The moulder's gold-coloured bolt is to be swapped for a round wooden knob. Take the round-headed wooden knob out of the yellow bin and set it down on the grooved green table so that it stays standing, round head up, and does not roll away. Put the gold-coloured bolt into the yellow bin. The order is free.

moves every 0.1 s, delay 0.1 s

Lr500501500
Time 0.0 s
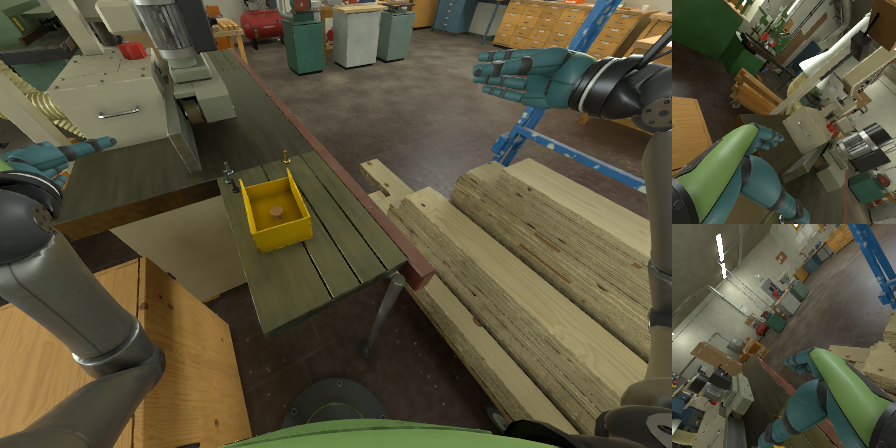C549 R559524362411511545546511588096t515488623i521606624m504606625r487607622l472604602e628581276 L392546338506515599599486496096t515512623i521394624m504394625r487393622l472396602e406619269

L503502501499501501500t500494501i500506501m500506500r500506500l500504502
L508504502498503503500t500489501i500511501m500512500r500512500l500509504
L514507504497507505500t500488501i500512501m500512500r500512500
L518509505495509507500t500488500i500512500m500512500r500512500l500504502
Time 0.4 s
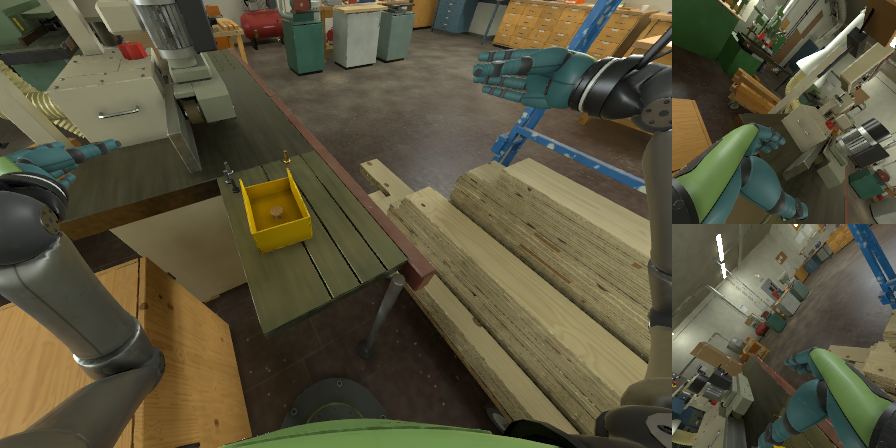C549 R559524362411511545546511588096t515488623i521606624m504606625r487607622l472604602e628581276 L394547339508517598599488494090t515506624i521402626m504400625r487400622l472401605e406619268

L521511505494511509500t500488500i500511500m500512500r500512500l501506503
L522511506493513511500t500499500i500499500m500501500r500505500l501507503
L521510506493514511500t500488500i500504500m500503500r500505500l500510502e486497489
L521510506492514511500t500498500i500503500m500503500l500504501
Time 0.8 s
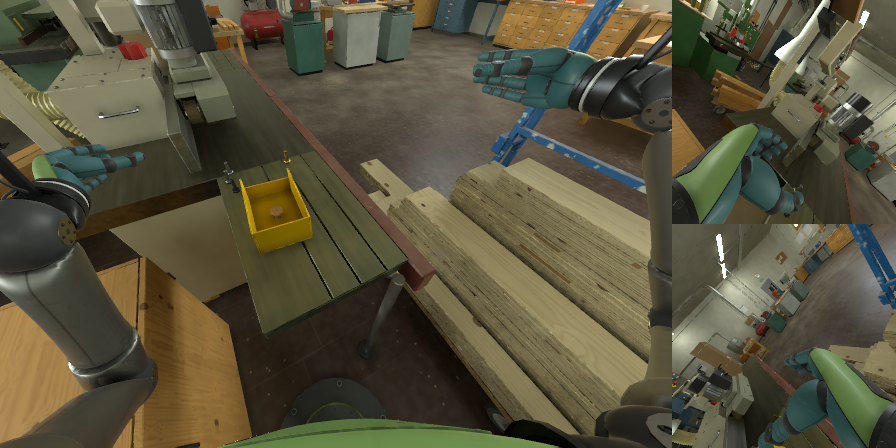C549 R559524362411511545546511588096t515488623i521606624m504606625r487607622l472604602e628581276 L404553341522529593597501476067t515494625i521412626m504412625r488414622l473410609e404620264

L520509506492514511500t500497500i500503500m500505500l500503500
L519509506493514511500t500498500i500501500m500501500
L519509506493514511500t501483498i500507499m500503499
L518508506493514511500t500500499i500502500m500502500
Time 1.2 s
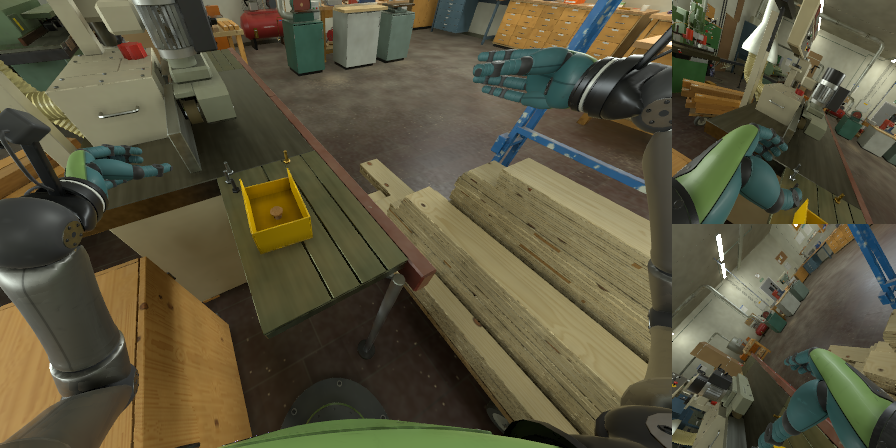C549 R559524362411511545546511588096t515488623i521606624m504606625r487607622l472604602e628581276 L414558344535544583589514456055t515487625i521416626m504416625r488417622l473415609e398618261

L518508506493514511500t500505500
L518508506492514511500i500498500
L518508506492514511500
L518508506493514511500
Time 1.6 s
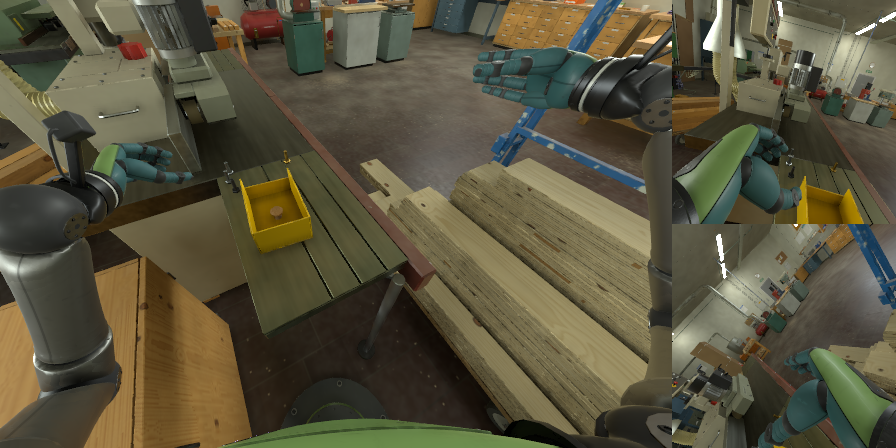C549 R559524362411511545546511588096t515488623i521606624m504606625r487607622l472604602e628581276 L422562346542560569574521436054t515488624i521418625m504418625r488417622l473415609e393614262

L518508505493514511500
L518508506493514511500
L518508507492513511500
L519508506492513511500
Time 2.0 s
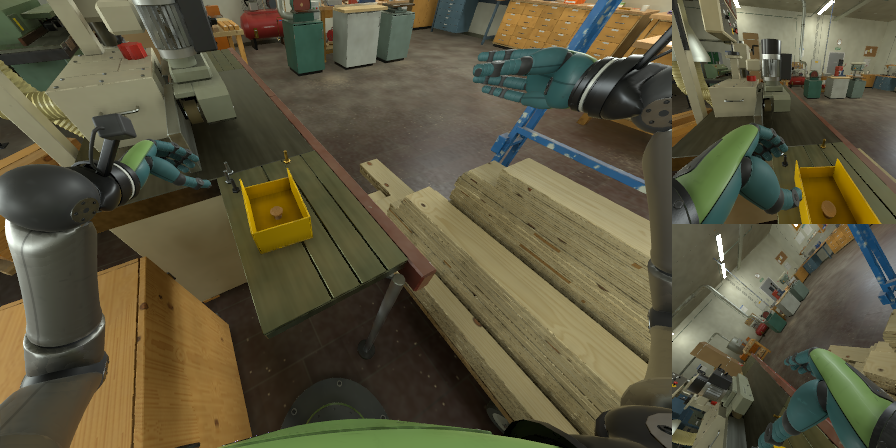C549 R559524362411511545546511588096t515488623i521606624m504606625r487607622l472604602e628581276 L430566348543574552555525420055t515488624i521418625m504418625r488417622l473415609e389608265

L519509506493514511500
L519510507493514510500
L519511508493513510500
L520512508493514511500
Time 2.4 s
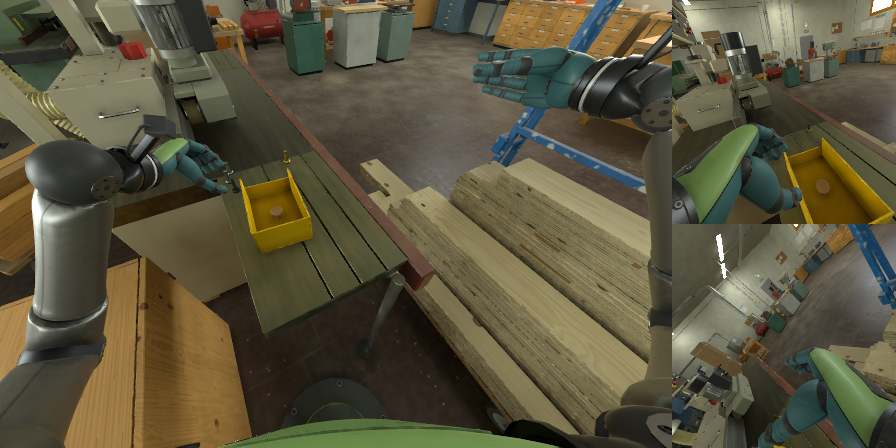C549 R559524362411511545546511588096t515488623i521606624m504606625r487607622l472604602e628581276 L439571350539585535533522408055t515488624i521418625m504418625r488417622l473415609e388603272

L520513508492514511500
L520514509492514511500
L520517510493513511500
L518519511494512510500
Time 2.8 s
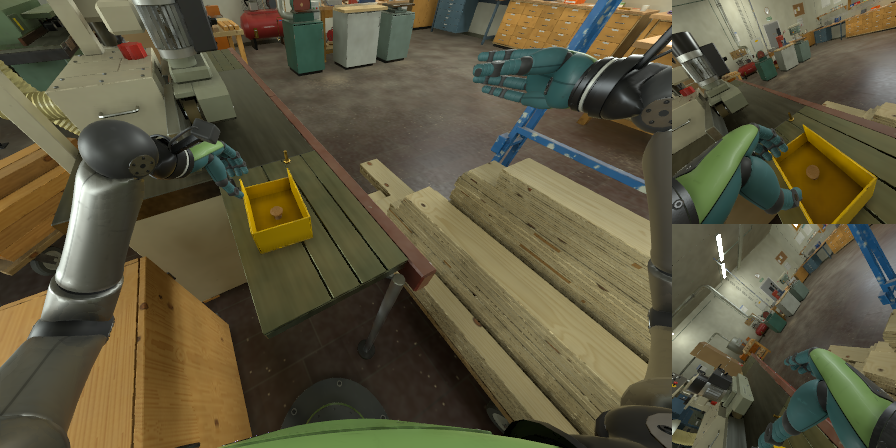C549 R559524362411511545546511588096t515488623i521606624m504606625r487607622l472604602e628581276 L447577353529594517510515402055t515488624i521418625m504418625r488417622l473415609e390598280

L516521511494511509500
L512521511496509507500
L508519510497505504500
L504515508499502501500
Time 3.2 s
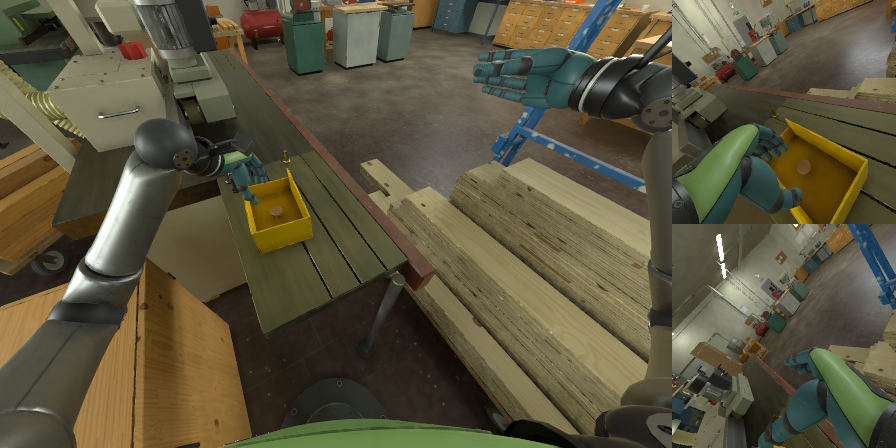C549 R559524362411511545546511588096t515488623i521606624m504606625r487607622l472604602e628581276 L453587358518598506494507400055t515488624i521418625m504418625r488417622l473415609e394596285

L502510505
L500505502
hold
hold
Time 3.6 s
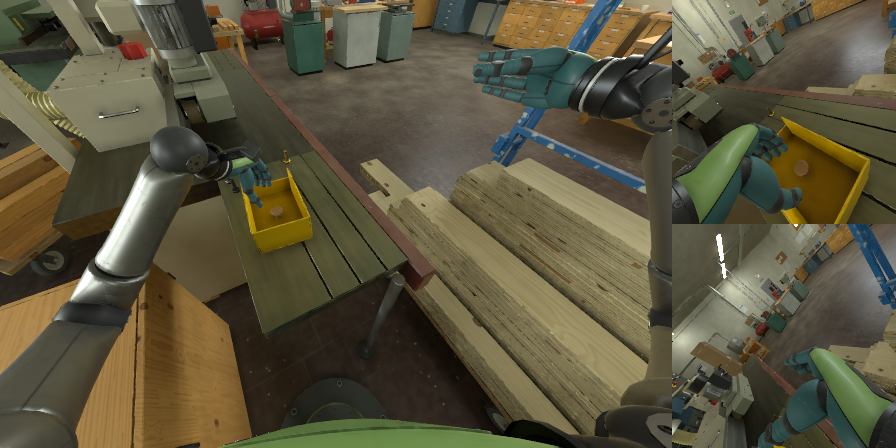C549 R559524362411511545546511588096t515488623i521606624m504606625r487607622l472604602e628581276 L454590359518598505493507400055t515488624i521418625m504418625r488417622l473415609e395597285

L500506504
L501513508
L503521512
L503526514
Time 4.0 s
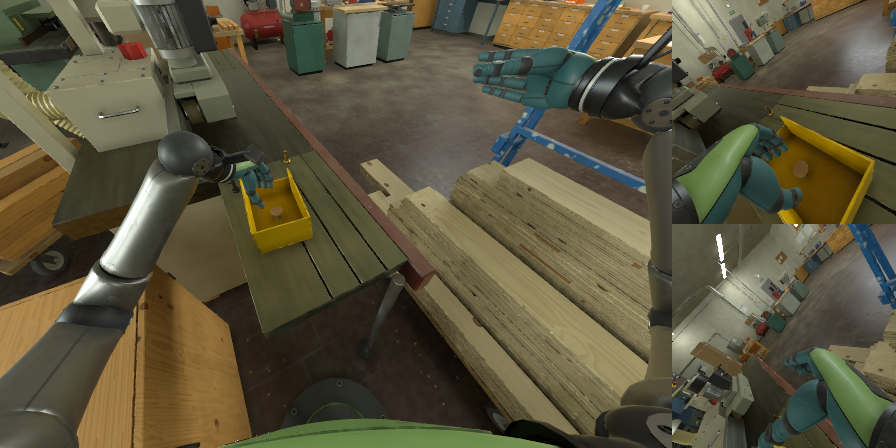C549 R559524362411511545546511588096t515488623i521606624m504606625r487607622l472604602e628581276 L454594362518598505493507400055t515488624i521418625m504418625r488417622l473415609e395599285

L503531514
L502531513
L502530511
L502526508
